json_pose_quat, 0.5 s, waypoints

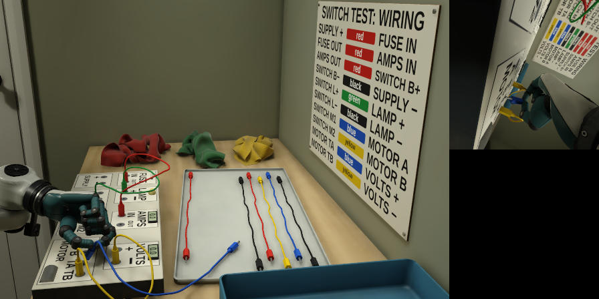R 373 -524 77, -6 -95 -31, 100 -6 0, 0, tips 14 38 106, 19 51 108, 7 45 63, -10 43 56, -22 42 51. Base. Camera 172 -1266 503, 51 80 -31, 85 -53 0
{"arm": {"position": [0.373, -0.524, 0.077], "rotation": [0.403, 0.587, 0.556, -0.429], "gripper": 0.000, "thumb": [0.014, 0.038, 0.106], "index": [0.019, 0.051, 0.108], "middle": [0.007, 0.045, 0.063], "ring": [-0.010, 0.043, 0.056], "little": [-0.022, 0.042, 0.051]}, "base": [0.000, 0.000, 0.000]}

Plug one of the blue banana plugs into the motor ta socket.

{"arm": {"position": [0.366, -0.516, 0.078], "rotation": [0.376, 0.606, 0.574, -0.401], "thumb": [0.019, 0.050, 0.100], "index": [0.022, 0.040, 0.100], "middle": [0.007, 0.045, 0.064], "ring": [-0.010, 0.042, 0.057]}}
